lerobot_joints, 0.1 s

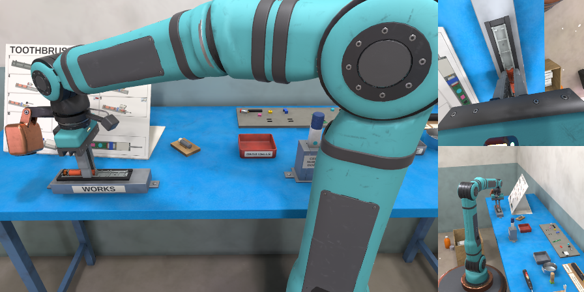R joints -63 -5 111 0 73 -29, 308 478 49, 0 0 -100, -100 -2 0, 13. Camera -250 168 460, 85 1 -53, 1 -100 0
{"j1.pos": -62.6, "j2.pos": -4.6, "j3.pos": 111.1, "j4.pos": 0.1, "j5.pos": 73.4, "j6.pos": -28.8, "grip.pos": 11}

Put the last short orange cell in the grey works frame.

{"j1.pos": -62.6, "j2.pos": -4.5, "j3.pos": 111.2, "j4.pos": 0.2, "j5.pos": 73.3, "j6.pos": -28.8, "grip.pos": 22}
